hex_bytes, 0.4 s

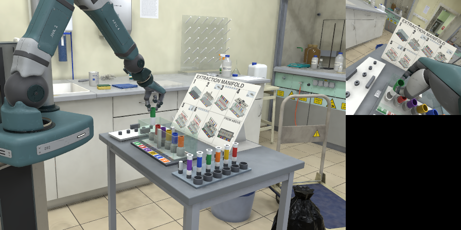R -72 309 1319, -12 97 23, 87 0 49, 8, tips 15 30 124, 15 62 125, 6 44 63. Base. Camera 464, 1 25 97, 100 -3 0

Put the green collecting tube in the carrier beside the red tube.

7B77F59118047ED7F1FFF800800800800800800800800800800800800
